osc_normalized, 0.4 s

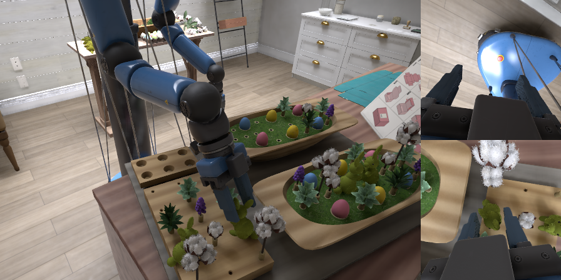R 652 -344 908, 49 -7 -87, -13 -99 0, 43. L 198 220 682, 0 0 -100, 0 -100 0, 94. Base. Camera 826 -700 1339, -47 68 -57, 81 59 2

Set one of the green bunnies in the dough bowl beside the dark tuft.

[0.005, 0.001, -0.047, 0.002, 0.003, -0.013, 0.16, 0.000, 0.000, 0.000, 0.000, 0.000, 0.000, -1.00, 0.000, 0.000, 0.000]
